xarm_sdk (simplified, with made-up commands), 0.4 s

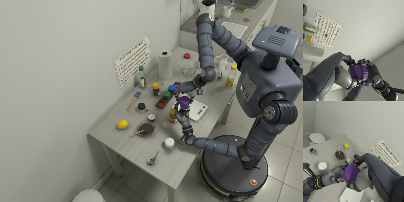R 461 1 1084, 0 0 -100, 91 -41 0, 49, tips 15 13 124, 24 77 125, 5 78 125, -10 43 56, -22 42 51. L 463 2 1045, -28 -25 93, -67 74 0, 41, tips 16 -18 124, 25 -73 126, 6 -75 125, -10 -42 56, -22 -42 50. Base. Camera 644 790 1957, 0 -68 -73, -99 8 -7
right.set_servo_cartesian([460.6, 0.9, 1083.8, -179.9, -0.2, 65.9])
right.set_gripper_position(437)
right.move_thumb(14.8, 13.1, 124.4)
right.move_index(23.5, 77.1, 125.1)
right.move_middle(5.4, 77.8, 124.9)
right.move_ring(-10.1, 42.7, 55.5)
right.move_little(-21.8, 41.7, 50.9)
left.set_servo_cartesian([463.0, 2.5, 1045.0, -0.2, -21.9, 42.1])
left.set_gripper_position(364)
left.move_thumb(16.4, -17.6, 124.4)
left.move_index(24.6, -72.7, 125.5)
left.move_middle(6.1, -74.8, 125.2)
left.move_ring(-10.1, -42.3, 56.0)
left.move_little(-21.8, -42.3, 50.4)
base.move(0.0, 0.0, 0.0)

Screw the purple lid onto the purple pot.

right.set_servo_cartesian([461.5, 1.3, 1083.5, -179.8, 0.1, 19.8])
right.set_gripper_position(306)
right.move_thumb(19.5, 50.1, 114.4)
right.move_index(21.8, 59.9, 121.2)
right.move_middle(5.4, 60.3, 119.3)
right.move_ring(-10.3, 42.9, 55.2)
right.move_little(-21.0, 40.8, 51.6)
left.set_servo_cartesian([462.5, 1.5, 1045.0, 0.0, -22.1, 42.2])
left.set_gripper_position(234)
left.move_thumb(17.4, -51.6, 114.4)
left.move_index(21.9, -54.6, 120.3)
left.move_middle(6.0, -56.8, 119.1)
left.move_ring(-10.2, -42.5, 55.8)
left.move_little(-21.4, -42.3, 50.3)
base.move(-0.1, 0.0, 0.0)
